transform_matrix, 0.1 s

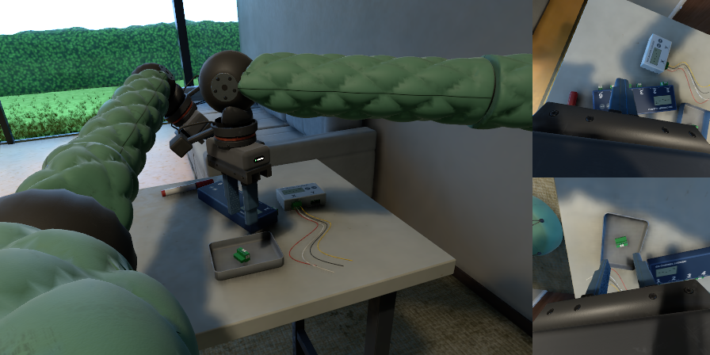R 845 203 98, 0 0 -100, 93 36 0, 39. L 1089 177 123, 6 -64 -77, -99 -10 0, 0. Camera 356 304 372, 88 -26 -40, -31 -95 -5
right matrix: -0.363 0.932 -0.004 0.845 0.932 0.363 0.000 0.203 0.001 -0.003 -1.000 0.098; gripper: 0.039
left matrix: 0.083 -0.995 0.064 1.089 -0.761 -0.105 -0.640 0.177 0.643 0.004 -0.766 0.123; gripper: 0.000

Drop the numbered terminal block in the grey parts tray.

right matrix: -0.362 0.932 -0.004 0.845 0.932 0.362 -0.001 0.203 0.001 -0.004 -1.000 0.116
left matrix: 0.083 -0.994 0.065 1.090 -0.761 -0.105 -0.640 0.177 0.644 0.004 -0.765 0.123
